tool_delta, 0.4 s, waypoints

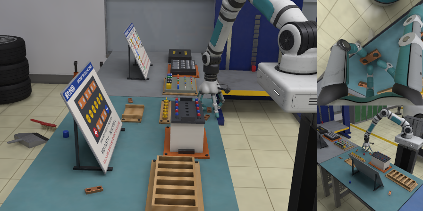R 251 678 1808, 0 100 0, -100 0 10, 35, tips 0 -26 133, 109 -35 133, 15 21 133, -14 20 133, -111 -36 131. Base. Camera 684, 0 34 94, 100 -1 0

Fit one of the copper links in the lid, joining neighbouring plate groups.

R501500508500500500485t500507500i503499497m496494499r504494499l498499498 B500500500
